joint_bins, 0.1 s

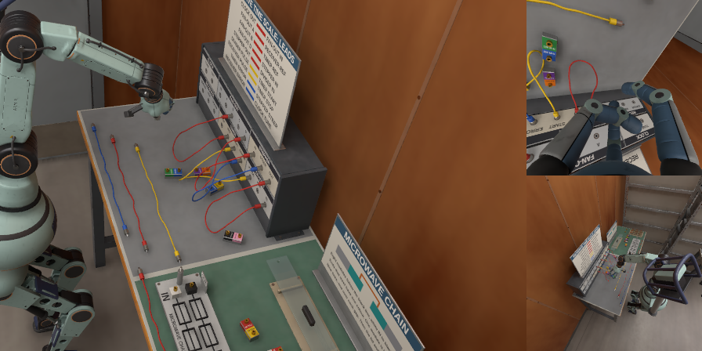R joints 5 -7 117 36 52 -101, 400 78 194, 25 43 -87, 19 86 48, 31, tips 0 28 103, 18 10 146, -18 10 147. Torso joints 218. Base. Camera -18 -1400 1418, 36 64 -68, 92 -36 16

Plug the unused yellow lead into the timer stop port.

126 135 132 132 129 112 54 128 128 128 128 128 128 128 128 128 128 128 128 128
